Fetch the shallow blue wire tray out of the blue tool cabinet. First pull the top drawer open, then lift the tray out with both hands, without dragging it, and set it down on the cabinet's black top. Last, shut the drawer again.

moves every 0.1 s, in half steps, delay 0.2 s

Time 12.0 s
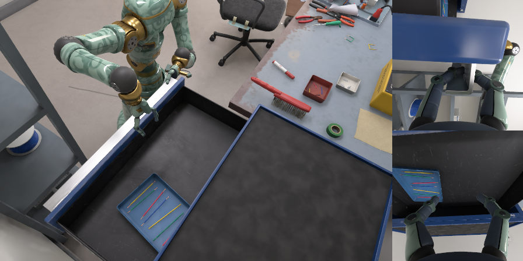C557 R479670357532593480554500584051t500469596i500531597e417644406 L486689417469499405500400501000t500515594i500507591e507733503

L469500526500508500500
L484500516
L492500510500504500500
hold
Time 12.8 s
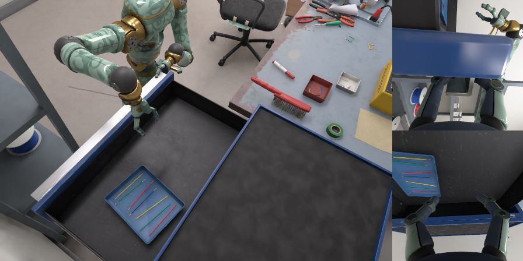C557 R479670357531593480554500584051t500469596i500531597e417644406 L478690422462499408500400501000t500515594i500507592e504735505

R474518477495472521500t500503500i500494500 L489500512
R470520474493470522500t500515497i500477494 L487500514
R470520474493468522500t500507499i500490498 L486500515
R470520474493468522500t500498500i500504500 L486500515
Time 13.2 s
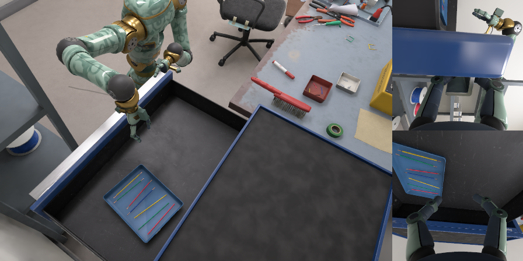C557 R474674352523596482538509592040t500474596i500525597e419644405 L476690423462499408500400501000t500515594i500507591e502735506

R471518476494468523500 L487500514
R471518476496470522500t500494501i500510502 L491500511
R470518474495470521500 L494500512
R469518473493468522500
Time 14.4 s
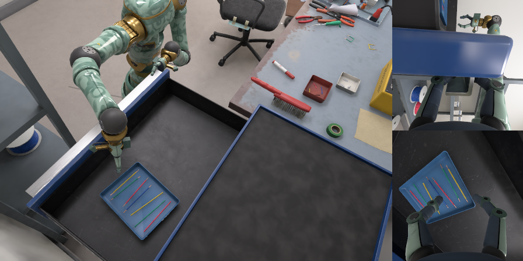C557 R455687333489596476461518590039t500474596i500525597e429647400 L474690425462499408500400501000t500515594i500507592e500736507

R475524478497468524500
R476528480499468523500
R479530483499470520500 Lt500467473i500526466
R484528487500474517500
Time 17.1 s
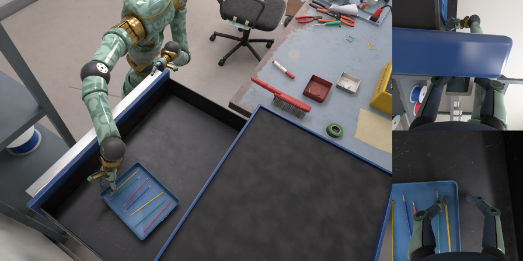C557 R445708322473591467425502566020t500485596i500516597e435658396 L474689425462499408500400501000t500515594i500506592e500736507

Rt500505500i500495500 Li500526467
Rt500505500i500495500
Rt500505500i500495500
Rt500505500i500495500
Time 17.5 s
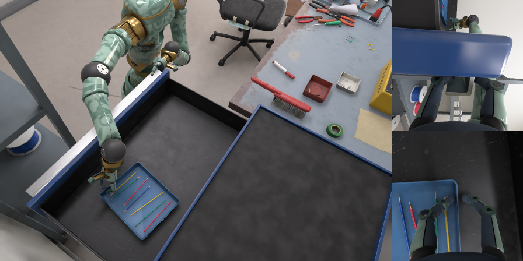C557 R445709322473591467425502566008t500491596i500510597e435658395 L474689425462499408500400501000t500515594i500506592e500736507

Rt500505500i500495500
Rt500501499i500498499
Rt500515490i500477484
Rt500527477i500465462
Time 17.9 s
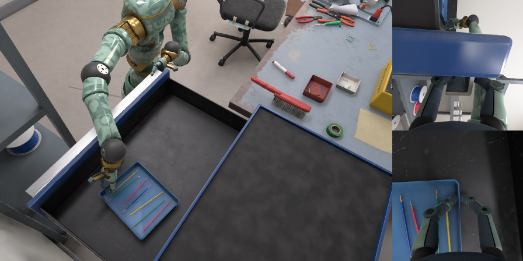C557 R445709322473591467425502566000t500496596i500505597e435658395 L474689425462499408500400501000t500515594i500506592e500736507

Rt500531466i500464446
Rt500530468i500464448
hold
Rt500528470
R499494506498500501500t500528471
R500486507499500506500
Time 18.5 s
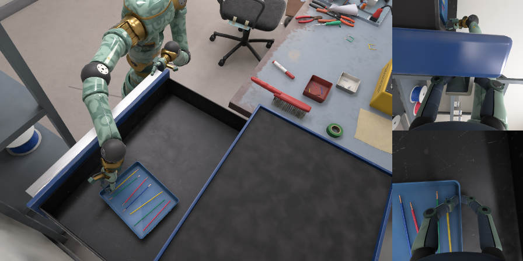C557 R445709322473591467425502566000t500498594i500505596e435658395 L474689425462499408500400501000t500515594i500506592e500736507

R501476509500500510500
R505472518501506512500
R508476533501514509500
R513484550502524506500
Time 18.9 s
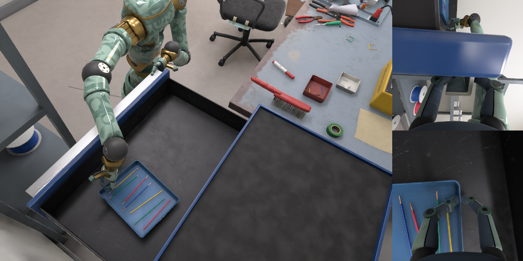C557 R445706322469589467426499567000t500498594i500505596e436657396 L474689425462499408500400501000t500515594i500506592e500736507

R515492560499530503500e487482506
R520496564500532500500
R522496563500532500500
R528496561500532500500
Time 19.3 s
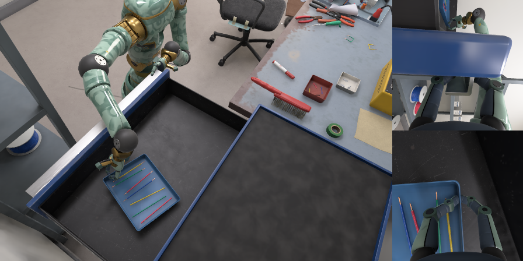C557 R448704332460588474439496579000t500498594i500505596e434652397 L474689425462499408500400501000t500515594i500506592e500736507

R529498560500532500500
R533498558500532500500t500527472i500464447
R535496554500532500500
R538496551502532499500
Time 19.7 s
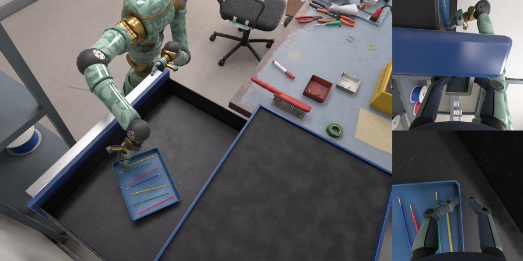C557 R454704345455588484459495591000t500498594i500505596e434648399 L474689425462499408500400501000t500515594i500506592e500736507

R541496549502532499500
R545496547500534500500
R548498545500532500500
R550498541500532500500
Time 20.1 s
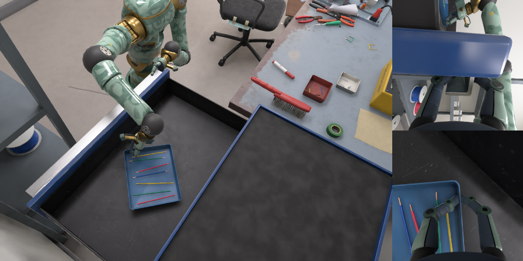C557 R462704355453588496482495598000t500498594i500505596e439645399 L474689425462499408500400501000t500515594i500506592e500736507

R551496538500532500500
R553496534500532500500
R554496533500532500500
R557498529500532500500
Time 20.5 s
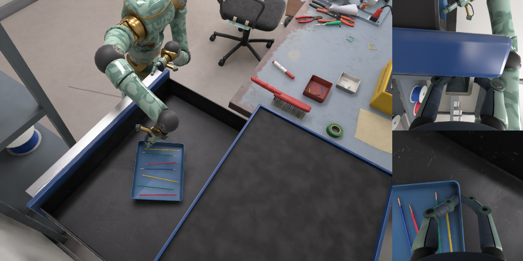C557 R473704363453588507506495600000t500498594i500505596e447644400 L474689425462499408500400501000t500515594i500506592e500736507

R558498523499532498500
R560498519499532498500
R559498518500532500500 Lt500467472i500526468
R546504514497526499500
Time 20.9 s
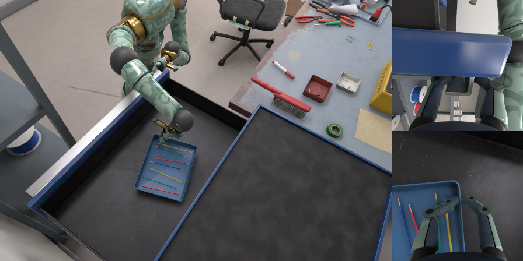C557 R486704368456588518530495595000t500498594i500505596e458646401 L474689425462499408500400501000t500515594i500506592e500736507

R532512512492518498500e523524498
R517518507488510496500e503518493 L497502507
R505520507488504496500e493510493
R499512506t500527473i500464446
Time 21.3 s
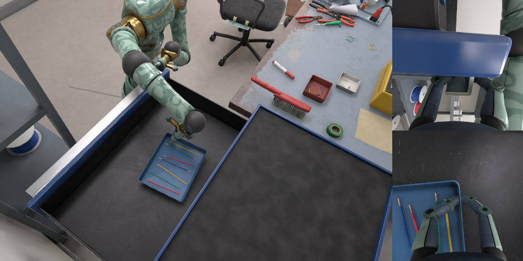C557 R495706371460589522545498589000t500498594i500505596e466650402 L474689425462499408500400501000t500515594i500506592e500736507

hold
R498498504498500501500
hold
hold
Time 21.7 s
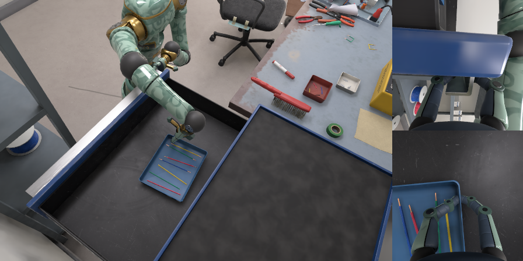C557 R496709371462590519546501589000t500498594i500505595e464651401 L474689425462499408500400501000t500515594i500506592e500736507

hold
hold
hold
R497498502
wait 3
L499498503500500500500
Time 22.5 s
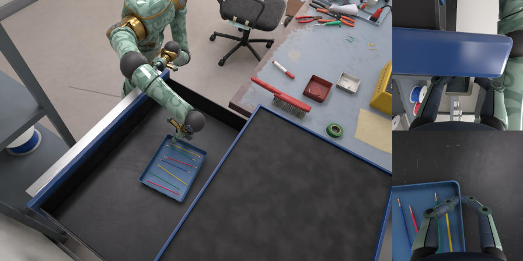C557 R496709371461590518546502589000t500498594i500505595e464651401 L474689425462499408500400501000t500515594i500506592e500736507

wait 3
L499498503
hold
Rt500527474i500465445
hold
Rt500520483i500466463 Lt500474484i500522479
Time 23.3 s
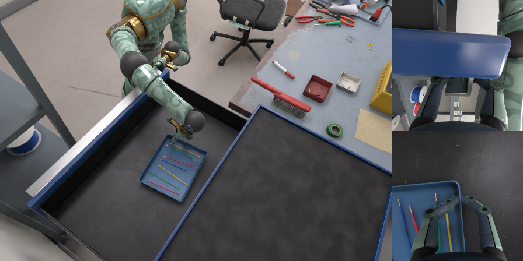C557 R495709371461590518546502589000t500498594i500505595e464651401 L474689425462499408500400501000t500514593i500506592e500736506

R499496503t500506496i500484491 Lt500491497i500508495
Rt500498500i500502501 Lt500501500i500499500
R499494503t500497500i500505501 Lt500504500i500497500
R499490503t500495500i500507501 Lt500505500i500494500
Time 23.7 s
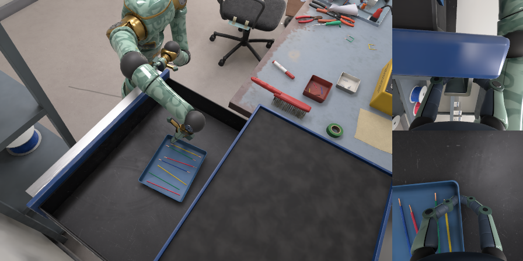C557 R496709371461590518546502589000t500496595i500505595e464651401 L474689425462499408500400501000t500515594i500505593e500736506

R501474502t500480501i500520500 Lt500520502i500468503
R503458498498500497500 Li500467503
R499452488494498487500i500513500 Lt500511502i500474503
R491454472490498478500 Lt500499500
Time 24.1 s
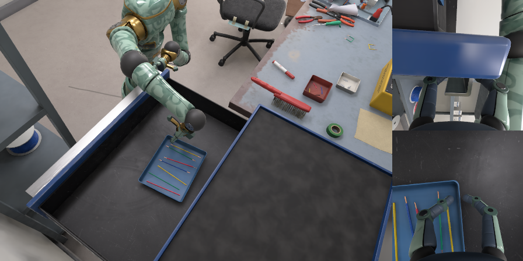C557 R496705370461590518546502589020t500485596i500516597e465650401 L474689425462499408500400501026t500527596i500491595e500736506

R477466450485498471500 Lt500494500
R468480432484498467500
R459490419483498465500
R451496412483498465500
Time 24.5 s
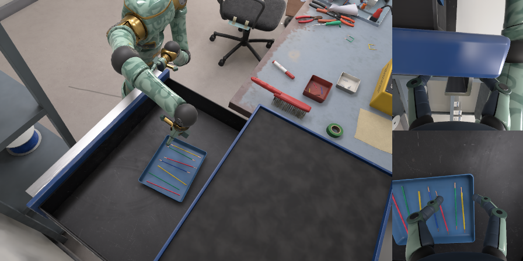C557 R494697362477597510545502589039t500475596i500525597e459646401 L474689425462499408500400501047t500530596i500472597e500736506

R446500416484498467500
R444502422483498468500
R444500429480500468500
R448500439481500469500
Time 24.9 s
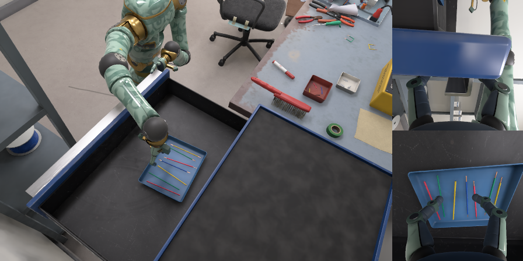C557 R484697343502600499544500590039t500475596i500525597e449650398 L474689425462499408500400501046t500529596i500472597e500736506

R455500453483500475500
R467500467487500482500
R481498484493500490500
hold
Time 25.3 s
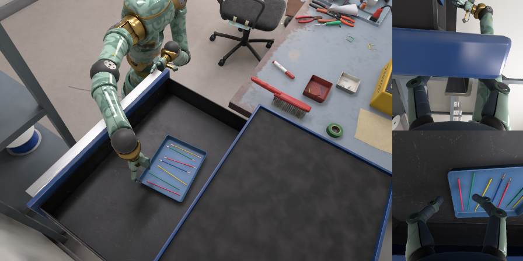C557 R474698330522596486544503590039t500475596i500525597e442656396 L474689425462499408500400501046t500529596i500472597e500736506

hold
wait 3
R501498509 L500500500
hold
hold
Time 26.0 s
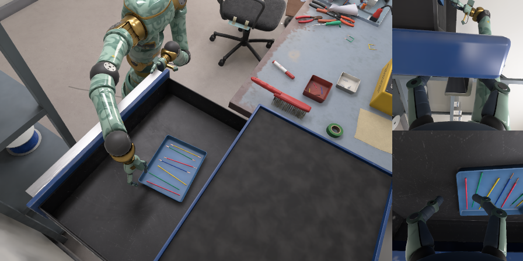C557 R473698328525596484544503590039t500475596i500525597e442657395 L474689425462499408500400501046t500529596i500472597e500736506

R499500506t500501500i500499500 L501498504t500499500i500501500
R501508504t500505500i500495500 L499500513t500496500i500506500
R501518502 L499502523t500488499i500517497
R501526502i500495500 L501500533t500495500i500507500
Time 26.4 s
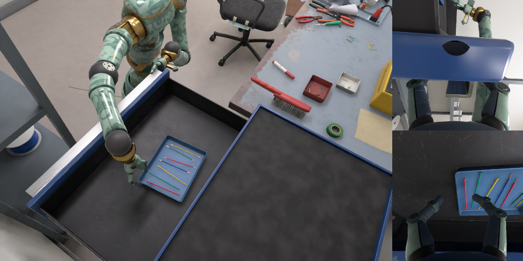C557 R473698328525596484544503590039t500475596i500525597e441657395 L474689425462499408500400501046t500529596i500472597e500736506

R501530502t500504500i500495500 L505500538t500502500i500497500
R501528502t500504500i500495500 L506500544499502498500
R501526502i500495500 L510500549499504498500
R501520504t500504500i500495500 L517502542498510494500
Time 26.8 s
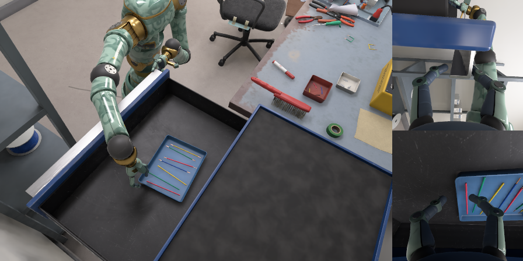C557 R473703328525596484544503590029t500480596i500520597e442660395 L474690431462499408500400501031t500522596i500481596e500737511

R499512506t500504500i500495500 L523506530496516491500
R499508506i500495500 L528504519495516486500
R499504506t500504500i500495500 L530498516497516485500
Ri500495500 L531494510501514484500
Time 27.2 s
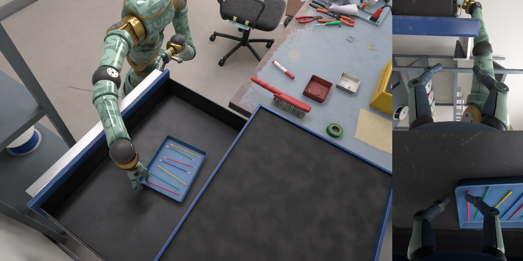C557 R474708327525596484544503590018t500485596i500514597e442662394 L478691439455500410496400502041t500526596i500474596e509737518

Rt500504501i500495500 L533492506503512483500
Rt500504501i500495500 L533488499505510482500
Rt500504500i500495500 L533484494505508482500
Rt500505500i500495500 L529484489506506481500
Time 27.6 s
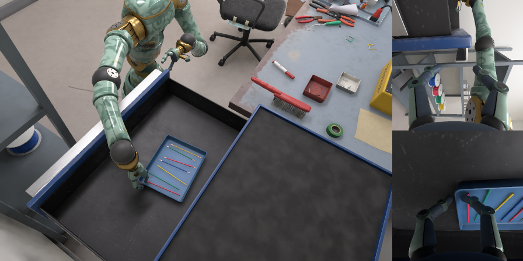C557 R474709327525596484544503590009t500489596i500509597e442662394 L484690441447506416485401503041t500526596i500474596e523731520

Rt500506500i500495500 L529482485506506481500
Ri500499500 L527482479508504480500
Rt500514492i500478486 L525482476508502480500
Rt500526478i500465463 L523482474508502480500
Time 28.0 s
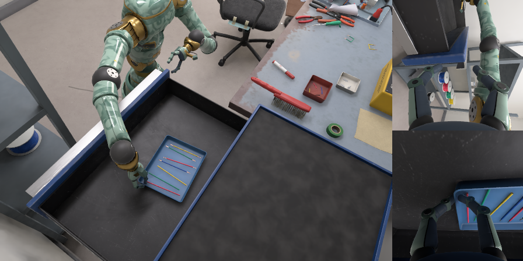C557 R474709327525596484544503590001t500493597i500505597e442662394 L491687438444517419472404500041t500526596i500474596e533722516

Rt500531465i500464442 L522484472509502482500
Ri500465445 L520486469509500482500
Ri500464445 L518486466509498482500
R499492506499500506500i500464446 L517488464509498482500
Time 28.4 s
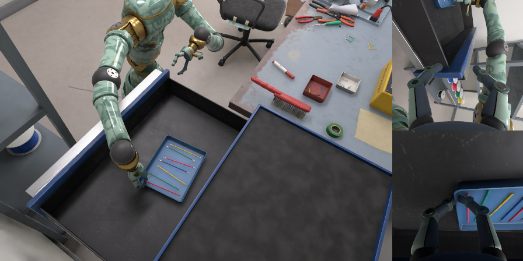C557 R474709327525596485544503590000t500496596i500503596e442662394 L497684432446530422458409494041t500526596i500474596e539713509

R501484504498500511500t500531468i500464447 L515490463510498479500
R503478508499502516500 L514492461508498480500
R499478513501504519500 L513494459509498482500
R491480526501512519500 L512498458509498482500
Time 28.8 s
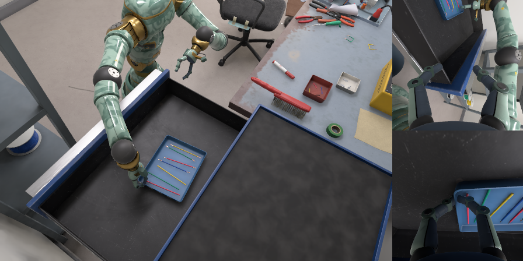C557 R474708327522596484544505590000t500495595i500503595e443661394 L501682424452543424445417487041t500526596i500474596e542703501

R484484540503520518500e464468508 L511500456509498482500
R479490551505526514500 L509502457509498482500
R480496555505528511500 L508504458508498480500
R483498556507528510500 L506508457508496480500
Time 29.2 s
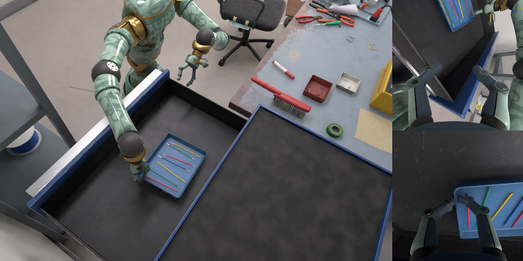C557 R472704332507599485550510586000t500495595i500503595e441656396 L504682414460554426435426481041t500526596i500474596e541695494

R486498556508528509500 L506512457509496482500
R487498558508528509500 L508516458509496482500
R488496557508530509500 L507520461508498480500
R493496556508530509500 L505522462508498480500
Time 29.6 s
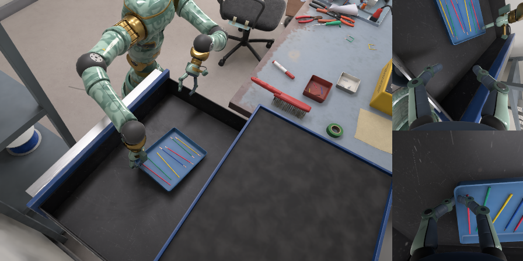C557 R469704343498599489566510574000t500495595i500503595e432651398 L505684404470564430426438475041t500526596i500474596e537687486

R496498557508528509500 L505526465509496482500
R497500558509528506500 L506530469508496480500
R500502556509528503500 L508530473506496481500
R500508546508524502500 L507528478505496482500
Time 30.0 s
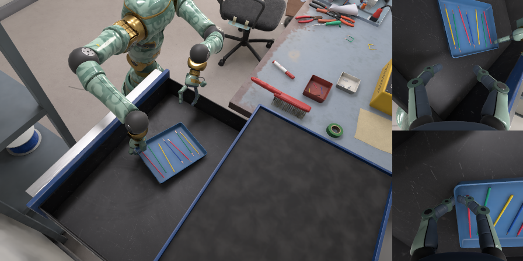C557 R467704354490599496580510559000t500495595i500503595e427648400 L507690395481573434418451470041t500526596i500474596e532682480

R500514534506516498500 L504526485504496485500
R498518521505508494500 L503522491504498488500
R497518509502504492500 L502516496503498491500
R496510505 L503508501
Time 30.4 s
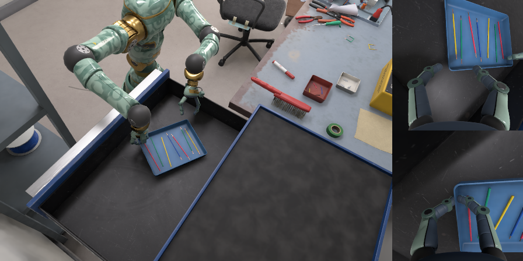C557 R467706364490599504589508545000t500495595i500503595e424648401 L509696390493577437413464465041t500526596i500474596e527681476

R498502504499500498500
hold
hold
hold
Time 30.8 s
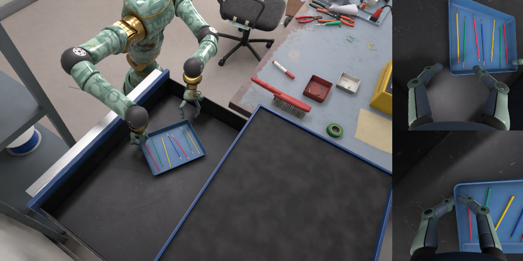C557 R467709365494600505590503544000t500495595i500503595e421650401 L509699389497578438412468464041t500526596i500474596e526681475

hold
R497496502
R496496501
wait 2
R498498504
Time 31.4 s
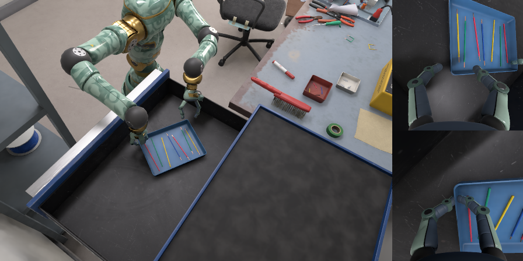C557 R467709364494600505590503544000t500495595i500503595e421650401 L509699389497578438412468464041t500526596i500474596e526681475

hold
L498502501t500495500i500505500
L501512497
L504522495499502498500t500495500
L504526495t500495500i500505500
L504526495t500495500i500505500
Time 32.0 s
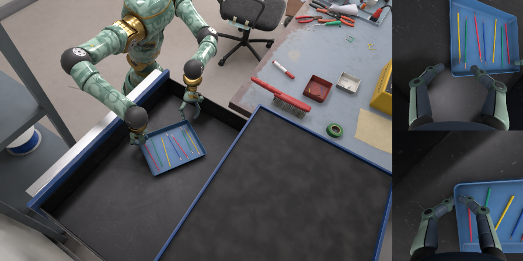C557 R467709364494600505590503544000t500495595i500503595e421650401 L510701388497578438412468464034t500522596i500478596e525681475

L504524495
L502520499t500496500i500504500
L499514503t500496500i500504500
L499510503t500496500i500504500
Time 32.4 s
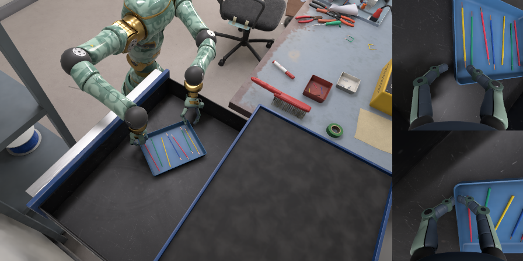C557 R467709364494600505590503544000t500495595i500503595e421650401 L511707386497578438412468465024t500517596i500482596e524684475

L499506503t500496500i500504500
Lt500496500i500504500
Lt500496500i500504500
Lt500496500i500504500
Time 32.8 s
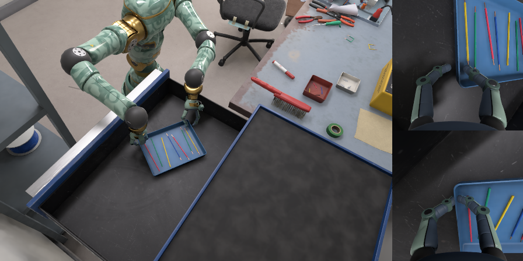C557 R467709364494600505590503544000t500495595i500503595e421650401 L511709386497578438412468465015t500513596i500487596e524685475

Lt500496500i500504500
Lt500496500i500504500
Lt500496500i500504500
Lt500495500i500499500
Lt500491495i500513493
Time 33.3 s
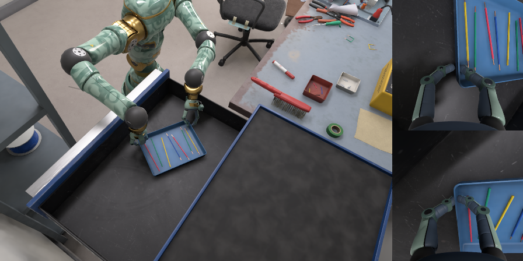C557 R467709364494600505590503544000t500495595i500503595e421650401 L511709386497578438412468465005t500508596i500492597e524685475

Lt500479485i500528477
Lt500471471i500536457
Lt500470467i500534454
hold
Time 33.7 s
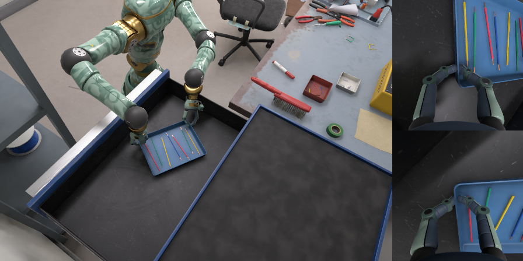C557 R467709364494600505590503544000t500495595i500503596e421650401 L510709386497578438412468465000t500505596i500496594e524685475

Li500534455
R498492504 L501492504498500501500
R498480504497500499500 L501480504497500499500t500470468
R498462504492500496500 L501462504494500499500
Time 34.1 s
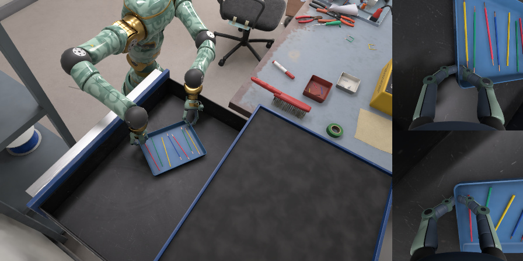C557 R467709364494600505590503544000t500495595i500503595e421650401 L510709386497578438412468465000t500504595i500496594e524685475

R498448504487498495500 L499448506493498497500
R502440503482496491500 L501440509492496496500
R510438500476492487500 L508436512492494496500
R517440500473490485500 L510438515494490499500
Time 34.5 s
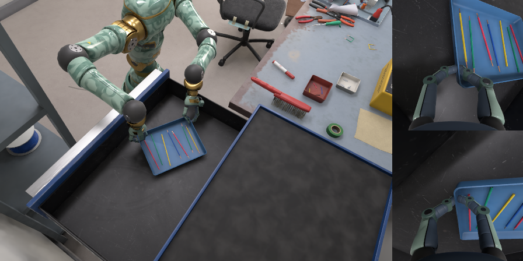C557 R467702364497600500590503544000t500495595i500503595e418648403 L511702386498576436412468465000t500504595i500496594e525682475

R519446499470488484500 L513446518498488501500
R522452500470486484500 L515450519501486502500
R526456499471486483500 L516454520504484502500
R529458499473484482500e490508502 L518456522504484502500
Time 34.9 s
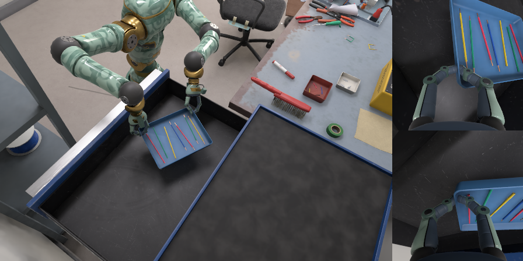C557 R470690363509598481587502550000t500496595i500503596e414645407 L513690388504574433414469460000t500504595i500497594e527676476

R532460500473482482500 L519458521502484503500
R535462498474482479500 L521460520503482505500
R538464495475484478500 L523462518503482505500
R541466493475484478500 L524464517502482503500
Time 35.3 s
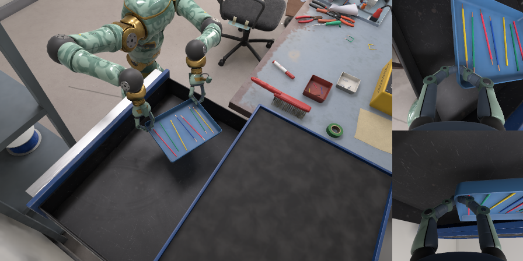C557 R477681362524590464580502560000t500496595i500503596e411645408 L516681392510576436419469450000t500504595i500497594e528670477

R543468492475482478500 L527466515502484503500
R545470491474484477500 L531466513502484503500
R546472490476484475500 L531468510501484502500
R545474491477486474500 L530470508501486502500
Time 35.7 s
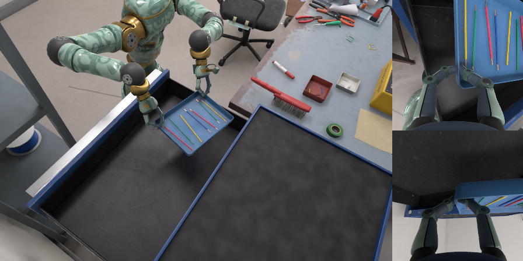C557 R486674361543577454572501569000t500496595i500503596e411647408 L522674395516578440428468439000t500505595i500497594e529665477

R541476489477488474500 L527472508500488500500
R536478492480490478500 L525474507500488500500
R530480494486492483500 L522476507498490501500
R522484497492494488500 L515482507498494501500
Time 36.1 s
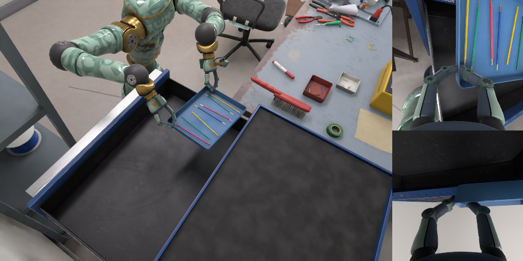C557 R497668358561560448565501576000t500496595i500503596e412649406 L528668396522579442434468432000t500505595i500497594e527660478

Rt500530470i500464446
hold
hold
R508498497t500527477i500464458 L510498500497500495500t500473476i500532467
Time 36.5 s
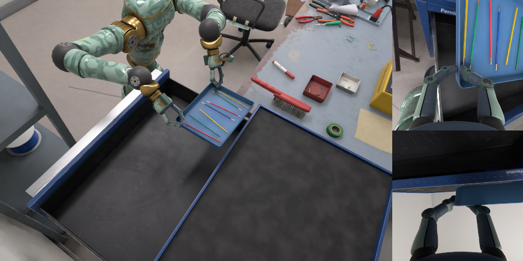C557 R502665357568551447561500579000t500496595i500503596e414649405 L531664396524579443438467428000t500505595i500497594e527657478

R521496492t500522484i500467470 L523498494492500488500t500477483i500527478
R539496485500500500500t500517491i500473481 L538498488486502483500t500483489i500520487
R551496479t500514493i500477485 L549496486482502481500t500486492i500516491
R563494476500498500500t500511494i500480488 L560496481480500478500t500488494i500513494e506516501
